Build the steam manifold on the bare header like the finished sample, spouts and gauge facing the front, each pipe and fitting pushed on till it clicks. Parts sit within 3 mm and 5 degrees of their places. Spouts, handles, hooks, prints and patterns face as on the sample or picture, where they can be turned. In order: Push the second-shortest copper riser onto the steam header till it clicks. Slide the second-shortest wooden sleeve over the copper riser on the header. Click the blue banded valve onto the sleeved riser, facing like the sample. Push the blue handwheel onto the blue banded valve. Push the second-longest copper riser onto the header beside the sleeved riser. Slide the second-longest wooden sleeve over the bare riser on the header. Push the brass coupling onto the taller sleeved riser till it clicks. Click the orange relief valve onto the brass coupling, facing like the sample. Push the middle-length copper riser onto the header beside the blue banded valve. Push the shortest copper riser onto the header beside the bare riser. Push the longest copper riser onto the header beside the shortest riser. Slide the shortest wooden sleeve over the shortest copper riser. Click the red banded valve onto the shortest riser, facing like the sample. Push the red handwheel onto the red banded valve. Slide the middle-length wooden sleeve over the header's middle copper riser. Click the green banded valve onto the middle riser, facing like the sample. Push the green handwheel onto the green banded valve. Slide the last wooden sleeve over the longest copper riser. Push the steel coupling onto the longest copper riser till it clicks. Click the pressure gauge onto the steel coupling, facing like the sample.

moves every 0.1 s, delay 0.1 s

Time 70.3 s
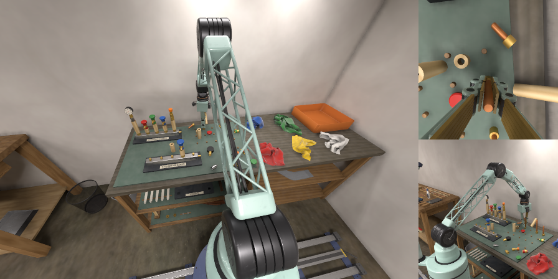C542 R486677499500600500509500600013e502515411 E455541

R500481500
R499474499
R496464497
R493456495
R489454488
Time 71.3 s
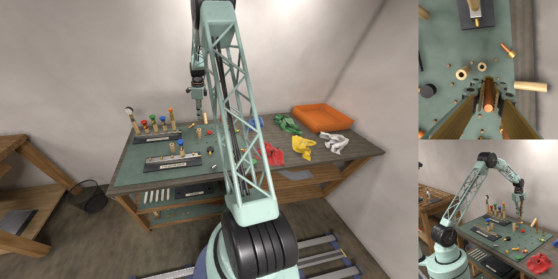C542 R478644486500600502509498600013e500490391 E455541

R490487449
R491491448
R493495447
R494498446497501500500
R495500446
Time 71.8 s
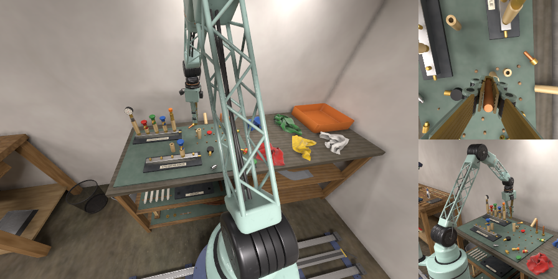C542 R473638462500600503509498600013e498475373 E455541

R496502447
R498504447
R499507447
R499510449
R500511453
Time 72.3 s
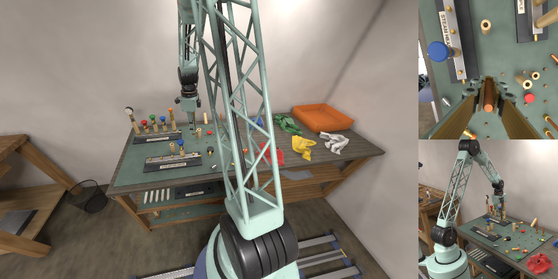C542 R471639432500600502510498599013e497465358 E455541

R500513461498500500500
R501514468
R501515477
R501514484
R500512491
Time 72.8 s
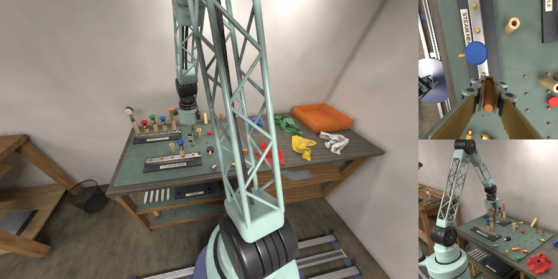C542 R471646413500600501510499600013e495462353 E455541

R500509496
hold
hold
hold
hold
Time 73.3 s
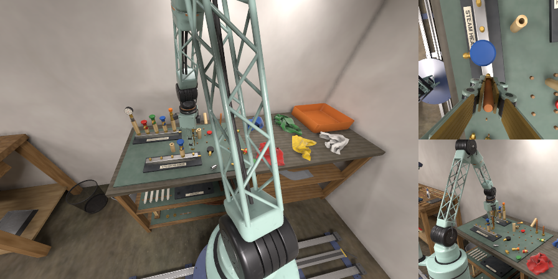C542 R471650410500600500510500600013e494463355 E455541

R500505500
R500510500
R500516501
R500517500
R500516500
